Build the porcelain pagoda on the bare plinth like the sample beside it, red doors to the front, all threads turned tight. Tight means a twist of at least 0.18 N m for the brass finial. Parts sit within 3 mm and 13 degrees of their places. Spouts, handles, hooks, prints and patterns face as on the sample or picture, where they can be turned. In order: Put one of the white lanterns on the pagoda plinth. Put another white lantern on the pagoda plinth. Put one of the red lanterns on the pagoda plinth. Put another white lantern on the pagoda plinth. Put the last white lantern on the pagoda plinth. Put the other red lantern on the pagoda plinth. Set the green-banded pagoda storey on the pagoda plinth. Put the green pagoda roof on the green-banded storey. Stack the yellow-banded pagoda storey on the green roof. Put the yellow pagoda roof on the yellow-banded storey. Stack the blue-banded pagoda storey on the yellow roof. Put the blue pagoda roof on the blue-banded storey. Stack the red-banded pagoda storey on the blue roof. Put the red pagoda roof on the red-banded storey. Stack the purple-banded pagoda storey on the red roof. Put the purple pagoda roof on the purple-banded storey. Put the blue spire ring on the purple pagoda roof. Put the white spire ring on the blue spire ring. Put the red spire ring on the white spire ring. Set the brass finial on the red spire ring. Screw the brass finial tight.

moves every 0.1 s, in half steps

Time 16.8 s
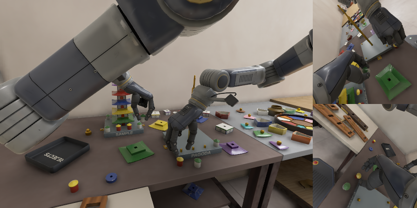C517 R521567354501600500407501463031t515524624i524570626m506570625r490541566l479539560e613513404 L488552383500600500407500463011t515467624i523442626m506440625r490457556l478459551e451520304

hold
R502500498
hold
hold
R502510500
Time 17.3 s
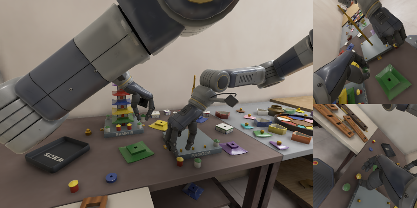C517 R521567354501600500407500463031t515524624i524570626m506570625r490541566l479539560e612514403 L488552383500600500407500463011t515467624i523442626m506440625r490457556l478459551e451520304

R502522502
R502536502
R502544500502500502500t500504500i500494500m500496500
R502538498t500505500m500495500
R502526498i500493499m500495500
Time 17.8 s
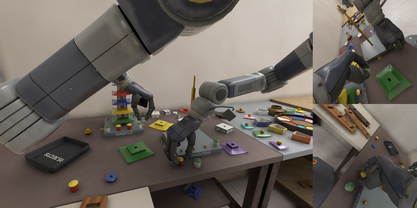C517 R521577354500600500407500463023t515528624i524565626m506566625r490541566l479539560e614518401 L488552383500600500407500463011t515467624i523442626m506440625r490457556l478459551e451520304

R502514500t500504500i500493499m500495500
R502504498t500504500i500494500m500495500
Rm500495500
Rt500499500m500495500
Ri499500500m500495500
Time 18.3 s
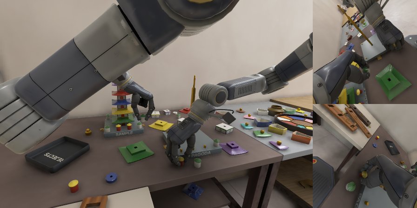C517 R521578354500600500407500463015t515529625i524559626m506560626r490541566l479539560e614519400 L488552383500600500407500463011t515467624i523442626m506440625r490457556l478459551e451520304

Rt501506499i499496499m500498499
Rt501515496i499493498m500497498r500500498l500500498
Rr500500497
Rt501516495i499492497m500495497l500500497
Ri498491497m499493497r500500497
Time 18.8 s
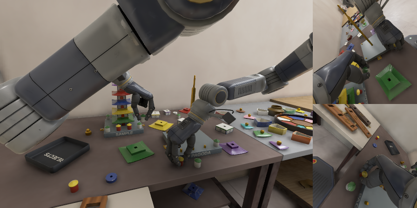C517 R521578354500600500407500463011t514532624i524558626m507560625r491540563l479539557e614519400 L488552383500600500407500463011t515467624i523442626m506440625r490457556l478459551e451520304

Rt502516496i498490497m499492497r499500497l501500498
Rt503516495l501501498 Lt501480493
Rt503516495m500492497r500500497l501501498
Rt503517494i498491496l500500498
Rm500492496r500501497l500500498
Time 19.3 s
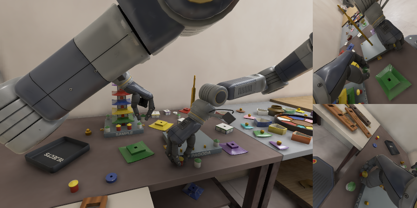C517 R521578354500600500407500463010t515533624i525557626m506560625r490541559l479540554e614519400 L488552383500600500407500463011t514467624i523442626m506439625r490457556l478459551e451520304

R502498500m500491496l500500498
R502488500t502518494i497490496r500501498l500501498
R502476500r500501498
R508460501500498500500t503519494l500501499
R515448506500494500500e508464521
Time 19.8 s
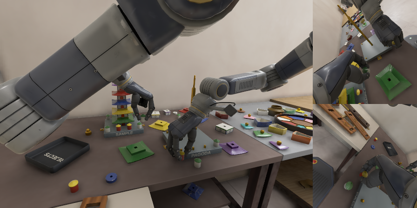C517 R522571355500600500407500462010t515533624i524557625m507559625r490542556l478541552e614517402 L488552383500600500407500463011t514467624i523442626m506439625r490457556l478459551e451520304

R536456520500486500500t503520493r499501499l500501499
R557474534500478500500i497489496m499490496
R573484546500472500500m499490495
R581488549500468500500
R575494547498470498500
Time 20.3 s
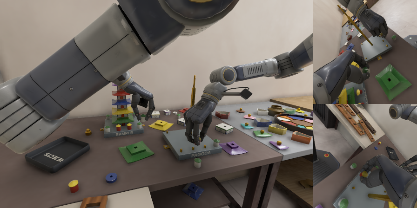C517 R539565366499600501419500441010t515533624i524557625m506559625r490543556l478542551e630504406 L488552383500600500407500463011t514467624i523442626m506439625r490457556l478459551e451520304

R562502537498474498500
R540510522500484500500
R519516510500492500500
hold
R502504500
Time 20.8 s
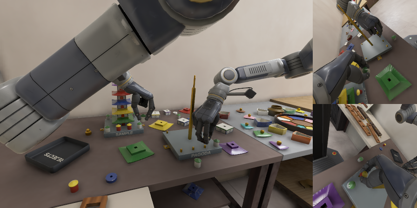C517 R546568371500600500426499433010t515533624i524557625m506559625r490543556l478542551e639504403 L488552383500600500407500463011t514467624i523442626m506439625r490457556l478459551e451520304

hold
hold
R500504498
R500512498
R502514498
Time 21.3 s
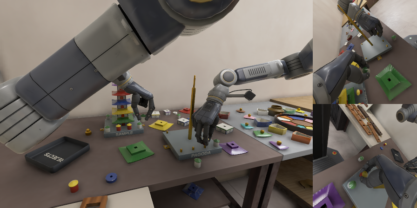C517 R546570371500600500426500433010t515533624i524557625m506559625r490543556l478542551e638505403 L488552383500600500407500463011t514467624i523442626m506439625r490457556l478459551e451520304

R502514498
R502514498e496500502 Lt503480493m499511495
R500512498e496498504
R500506498e496500502
R502502498e498502500
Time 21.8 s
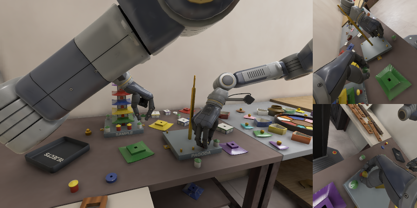C517 R546573371500600500426500433010t515533624i524557625m506559625r490543556l478542551e638505403 L488552383500600500407500463011t514467624i523442626m505440625r490457556l478459551e451520304

R502500498e500500500
Re498500500
hold
hold
Rt501516495i498491497m500493497 L510504503500498500500
Rt500505499i499497499m500498499 L521510510500496500500
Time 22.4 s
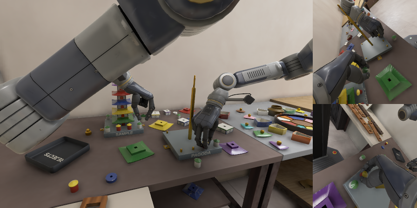C517 R546573371500600500426500433010t515533624i524557626m506559625r490543556l478542551e638505403 L489552384500600500407500462011t514467624i523442626m505440625r490457556l478459551e451520304

Rt500499500i500501500m500501500 L540518520500494500500
R502498498t500498500i500502500m500502500 L557526528500490500500
R502488498t500497500i500503500m500503500 L570532538502486500500e514518536
R502476500t500496500i500504500m500504500 L576536543502484500500
R504458500t501492500i500511500m500509500r500499504l500498504 L570536538502486500500
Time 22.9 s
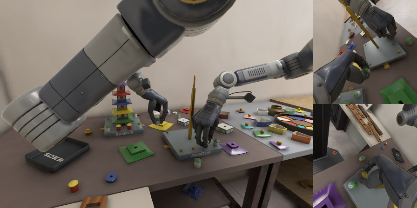C517 R546571371500600500426500433017t515530624i524560626m506562625r490543556l478542551e638504404 L502559392500600500411500454011t514467624i523442626m505440625r490457556l478459551e455525313

R510446503502502500500t500494500i500509500m500507500l500499503 L557534530500488500500
R525456511502508500500t500497500r500498507l501498506 L536530518500492500500
R538472520500514500500r500499504l501500503 L517524506
R536488538500520500500l500500503 L506512499
R526500555500524500500r500500502l500500502 L502502498502500500500
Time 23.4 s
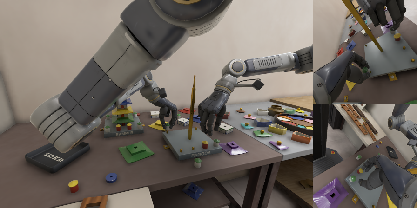C517 R552561375500600501421500439031t515524625i524570626m506570625r490541562l478540556e648499401 L513568398500600499415500448011t514467624i523442626m505440625r490457556l478459551e459529317

R512504576500530500500r500500502e526492487
R500506591500532500500r500500502
R493506598500534498500r500500502l501500501
R489506597500534500500e489502505
R486506595500532500500e483500510
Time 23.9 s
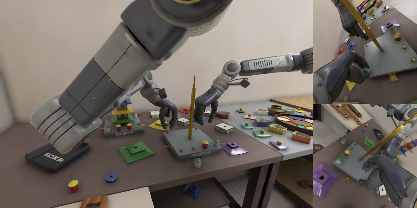C517 R553562401500600500405500468031t515524625i524570626m506570625r490540565l479540559e652499399 L513568398500600500415500448011t514467624i523442626m505440625r490457556l478459551e459529317

R481506597502532500500r500500501l500499501e476502514
R476506594502532500500e470502517
R474504594502532500500e464502518
R470504593502532500500e455500521
R466506591502532500500e449498523
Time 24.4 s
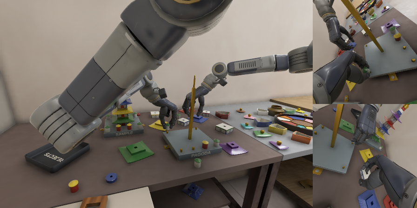C517 R546564428500600500400500498031t515524625i524570626m506570625r490540566l478539560e643499404 L513568398500600500415500448011t514467624i523442626m505440625r490457556l478459551e459529317

R462506588502534500500e443500522
R460504586502532500500e439496521
R461504578502528502500e438498519
R467502567502524502500e444498514
R477502544502518500500
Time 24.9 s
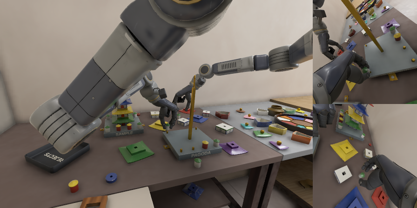C517 R535566451500600500404500526031t515524625i524570626m506570625r490540566l478539560e627498409 L513568398500600500415500448011t514467624i523442626m505440625r490457556l478459551e459529317

R485500525502510500500 Lt501480493m501510495
hold
R500500500500502500500
hold
hold
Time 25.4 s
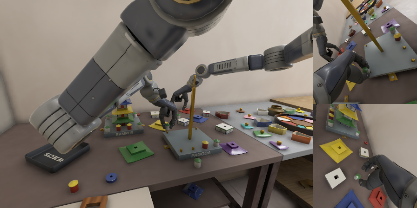C517 R533566455500600500405500531031t515524625i524570626m506570625r490540566l478539560e623498409 L513568398500600500415500448011t513467624i523443626m507439625r490457556l478459551e459529317

R502510498 L500506500
R502522498 L500512500
R502536498 L500514500
R502542498t500505500i500494500m501496500 L500514498
R502540498m501495500 L500516496t504480493
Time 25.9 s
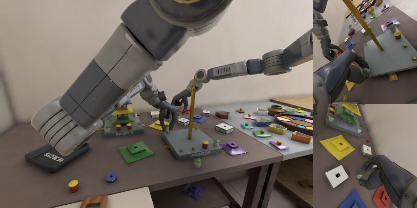C517 R533574454500600500405500531030t515525625i524569626m506569625r490540566l478539560e622503408 L513570398500600501415501448010t513467624i523444625m507439625r490457556l478459551e460530316

R500528498t500505500i500493500 L502518496
R500514498t500505500i500493500m500495500 Li499508497m499511495
Rt500504500i500493500m500495500 L500514496
Rt500504500i500493499m500495500 L500512496
Rt500500499i500493499m500495500
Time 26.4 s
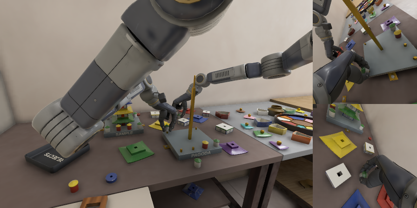C517 R533578454500600500405500531014t515531625i524559626m507562626r490540566l478539560e621505407 L513571398500600501415501448009t512467624i524445625m506440624r490457556l478459551e460530316

Rt500506498i499497499m499498499
Rt501514496i499495498m499495498r500500498l501501498 Lt506480493
Rt503523493i498493497m499493496r500500497
Rt503522492i498491496m500491495l501501497
Ri498489496m500489495r500500497
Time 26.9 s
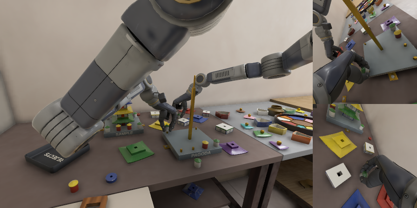C517 R533578454500600500405500531010t515534624i524557625m506561625r490540564l479540558e621505407 L513571398500600501415501448009t513467624i524445625m506440624r490457556l478459551e460530316

Rt502520493r500500497l501500498 L500500496
Rl500500498 L502492496
Rr500500497l500500498 L502484496e491490507
R502498498 L500478496t503486496i498506498m500507498
Rr500501497l500501498 L500486496
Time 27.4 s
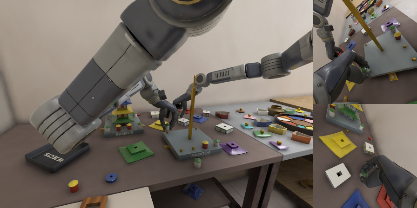C517 R533578455500600500405500531010t515533624i525556625m507561625r490540560l479540555e621505407 L513569398500600500415500448010t516467624i524444625m506440624r490457556l478459551e459529317

hold
Lm500507497
Rr500501498l500501498
hold
L502500498502500502500
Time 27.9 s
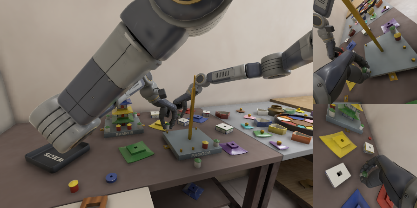C517 R534578455500600500405500531010t515533624i525556625m507561625r490542557l478542552e621505407 L513568398500600500415500448010t516467624i524443626m506440625r490457556l478459551e459529317

Rr500501499l500500499 L502502498506500505500t501486495
L502504498508500505500
L502504496508500505500
L502504496508500505500
L502506496508500505500
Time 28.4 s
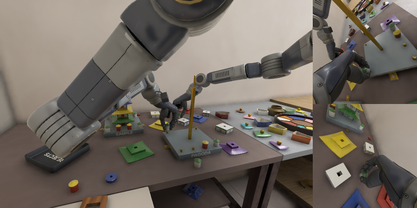C517 R534578454500600500405500531010t515533624i525556625m507561625r490543556l478542551e621505407 L513569398496600506415500448010t516467624i524443626m506440625r490457556l478459551e460530315

L502508498506500503500
L502508498504500502500
L500510498
L500510498t500486496
L500510498
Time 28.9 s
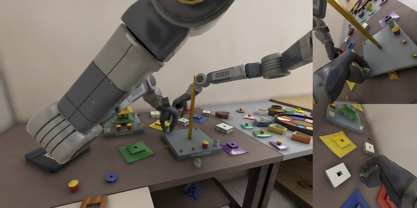C517 R534578455500600500405500531010t515533624i525556625m507561625r490543556l478542551e621505407 L513572398494599509415499448010t516467624i524443626m506440625r490457556l478459551e461531313

L500510498
L500508498
hold
Rt504521493i497490496 L500498498t501483494i498508497m499508496
hold
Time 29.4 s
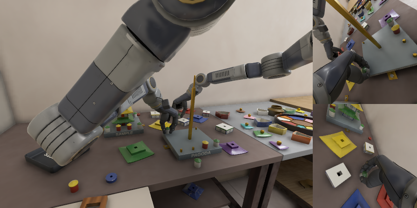C517 R534578454500600500405500531010t515533624i525556625m507561625r490543556l478542551e621505407 L513573398494599509415499448010t515467624i524443625m506440625r490457556l478459551e461532312

hold
hold
hold
hold
Lt500492497i499504498m500504498
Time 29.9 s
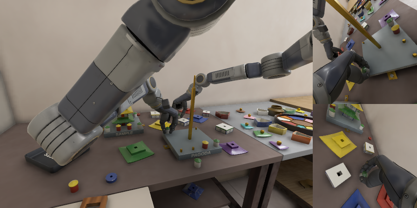C517 R534578455500600500405500531010t516533624i525556625m507561625r490543556l478542551e621505407 L513573398494599509415499448010t515467624i524443625m505440625r490457556l478459551e461532312

L500500498502498500500t501500500i500501500m500501500
Lt500502500i500498500m500499500
L500496498t500502500i500497500m500497500
L500486498t500503500i500496500m500496500
L502474496t500507500i501489500m500491500r500501502l500501501
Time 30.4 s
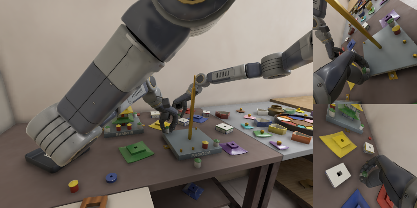C517 R534578455500600500405500531010t516533624i525556625m507561625r490543556l478542551e621505407 L513571398494599510415500447017t515470624i524439625m505436625r490457556l478459551e461531312

L503454490500502500500t500507500i500489500m501492500r500503503l500501504
L502444482498506500500t500505500i499492500m501495500r500502506l500501503
L502460460498514498500r500501504l501501505
L503482438496522498500l500500503
Rt502521492m499489495 L509498420494530499500r500500502l500500503
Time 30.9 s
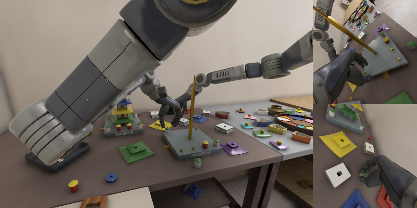C517 R534578455500600500405500531010t516533624i525556625m507561625r490543556l478542551e621505407 L514562387496600508409500459031t515476624i523430626m506430625r490459562l478460557e458529309

L516508411494536499500r500500502l500500502e493490457
L526510410494538497500e494490463
L535510415494538497500r500500502e495494475
L547510421494536499500r500500502l501500501e497496492
L554510427492536499500
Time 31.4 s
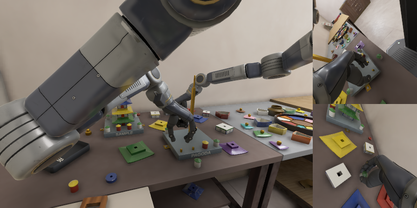C517 R533578454500600500405500531010t515534624i524556625m506561625r490543556l478542551e621505407 L523565364499600504400500493031t515476624i523430626m506430625r490459565l479460559e457527300

L557510436494534499500r500500502
L556508446494530499500l500501501
L542504462496522500500
L529502477498512500500
L515500488498506500500
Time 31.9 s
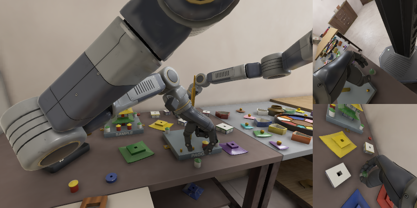C517 R534578455500600500405500531010t515534624i524556625m506561625r490543556l478542551e621505407 L535567353500600501401500514031t515476624i523430626m506430625r490460566l479461560e457528305

hold
hold
L498512500
L498524500
L500536500
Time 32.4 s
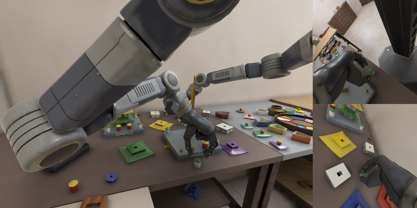C517 R534578454500600500405500531010t515534624i524556625m506561625r490543556l478542551e621505407 L535570353500600500401500514031t515476624i523430626m506430625r490460566l479461560e458528305

L500544498t500496500i500505500m500503500
L500538498t500495500m500504500
L500528498i500506500
L500516498t500496500i500506500m500504500
Lt500496500i500506500m500504500
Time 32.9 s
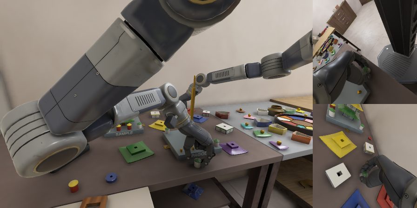C517 R534578455500600500405500531010t515534624i524556625m506561625r490543556l478542551e621505407 L534578353500600500401500514020t515471624i523437626m506435625r490460566l479461560e459529303

Li500506499m500504500
Lt500496500i500506499m500504500
Lt500501500i500501500m500504501
Lm500504500
Lm500505500
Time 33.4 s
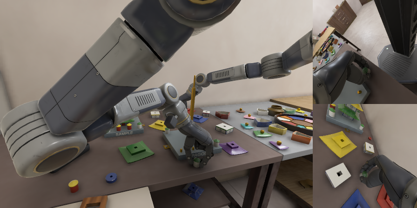C517 R534578455500600500405500531010t515534624i524556625m506561625r490543556l478542551e621505407 L534578353500600500401500514015t515471625i524440626m506440626r490460566l479461560e459529303

Lt500497500i500502500m500501500
Lt501490498i499505499m500502499r500500498l500500498
Lt501487497i499506498m500503498r500500497l501500497
Lt501489497i499505498
Lt501488496i499506497m500505497r500500497l501499497
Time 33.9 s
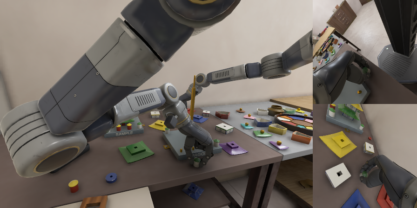C517 R534578455500600500405500531010t515534624i524556625m506561625r490543556l478542551e621505407 L534578353500600500401500514012t515468624i524442625m506441625r490460563l479461557e459529303

Lt501486496i499507498m500506497r500500497
Rt501520492m500488494 Lm499507497l501500498
Lt501486496i499507498r500500497l500500498
L502498498l500500498
L502490498r499500497l500500498
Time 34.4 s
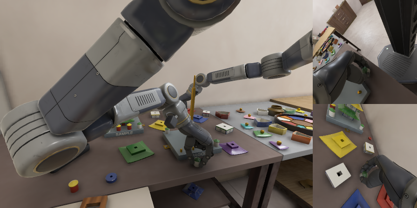C517 R534578455500600500405500531010t514533624i524556625m507561625r490543556l478542551e621505407 L534578353500600500401500514011t515467624i524442625m506441625r491460560l479460554e459529303

Rt502518494i497492497m499490495 L500478500r499499497l500499498
Rt502515496i498493498m499492497 L496460504
L491450507
Rm500492496 L478456520r500499499l500499499
Rm500491496 L462468534
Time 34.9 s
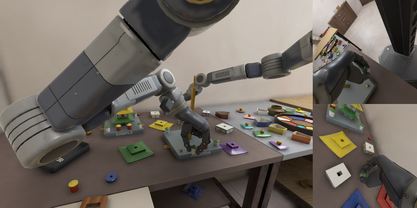C517 R534578454500600500405500531011t515533624i524556626m506561625r490543556l478542551e621505407 L530567357500600500401500514010t515467624i524442625m506441625r490459557l478459552e457527305

L457484542r500499499
L460496538r500499499
L473506525
L489514511r500499499
L498510502i498507497
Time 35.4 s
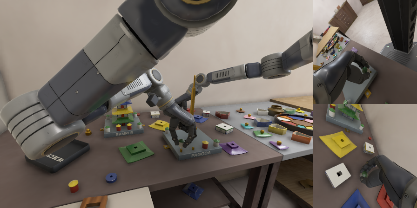C517 R534578455500600500405500531011t515533625i524556626m506561625r490543556l478542551e621505407 L523568364501600500401501514010t515467624i524442625m506441625r490457556l478459551e455526308

hold
L500500498
hold
hold
L502506496
L502512496500500502500
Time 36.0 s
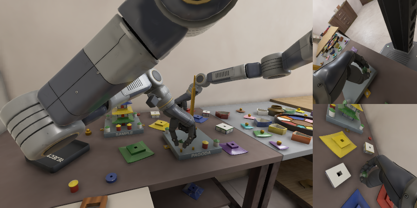C517 R534578455500600500405500531011t515533625i524556626m506561625r490543556l478542551e621505407 L523569364500600500401500514010t515467624i524442625m505441625r490457556l478459551e456526308

L500514496
L500514498
L502514498t500487496
L500512498t500486495
L500506498t500487496
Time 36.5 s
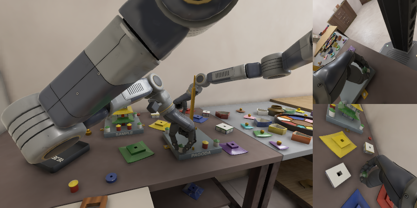C517 R534578455500600500405500531011t515533625i524556626m506561625r490543556l478542551e621505407 L523572364500600500401500514010t515467624i524443625m505441625r490457556l478459551e456527307

hold
hold
R500486498 Lt501490497i499505498m500505498
R502472496 L500500498500498500500t500497499i500502499m500502499
R505456489500502500500 Lt500501500i500499500m500499500
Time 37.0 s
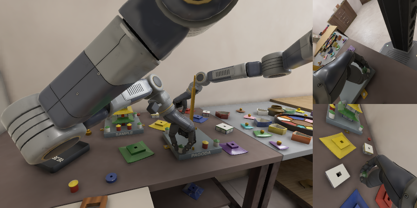C517 R533575454500600500405500531011t515533625i524556626m506561625r490543556l478542551e622504408 L523573364500600500401500514011t514468624i524442625m505441625r490457556l478459551e456527307

R509448475500506500500 L500496498t500502500i500498500m500498500
R514458447500512500500e546462503 L500486498t500503500i500497500m500497500
R523478420500516500500t503517494i498492497e552462500 L500474498t500504500i500496500m500496500
R527488402500520500500t503519493i497491496m500491496e555468494 L496454496t501507500i500490500m500491500r500502504l500501502
R530492395498522500500t503521492i497490496m500490495e550488487 L489444491m501493500r500501504l501502505
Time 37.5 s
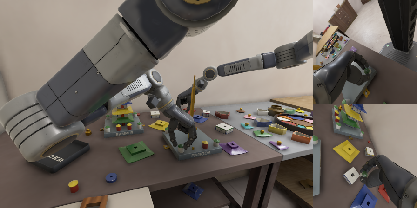C517 R538566438500600501410500543010t515533624i524556626m507561625r490543556l478542551e635494408 L522567363500600500401500513022t514473624i524437625m505435625r490458556l478459551e455525307

R528494390498522500500t503522492m499489495e546510481 L464458480t501503500r500502507l500501504
R528494392500524500500e537528478 L439482469r500501505
R525496402500522500500e529536477 L420498461r500500504l500500502
R521498420500518500500 L408504456r500500502
R514508449498512500500 L403508453r500500502
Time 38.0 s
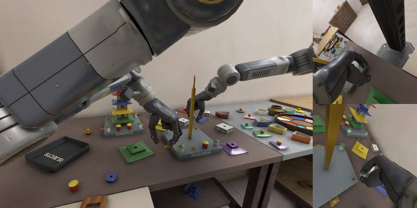C517 R545565413500600501419500559010t515533624i523556626m506561625r490543556l478542551e645502401 L507562356500600500401500513031t515476624i524430625m506430625r490459564l478460556e453519291

R507516475 L403508453r500500502l500500502
R503512490 L402508455r500500502
R500504496500500500500 L402508455
L405506453l501500501e495452457
L405506451500502502500e483434468
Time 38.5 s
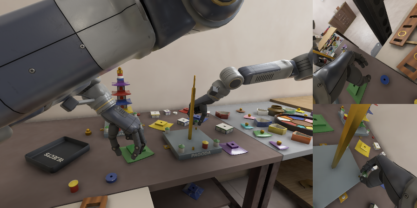C517 R547568408500600500421500562010t515533624i523556626m506561625r490543556l478542551e646505400 L477564342501600501401500513031t515476624i524430625m506430625r490459566l478460559e454510274

R502498498 L403508453e481428476
L404508455l500501501e488448483
L412506458e489456493
L426504462e488458499
L447502472e492474501
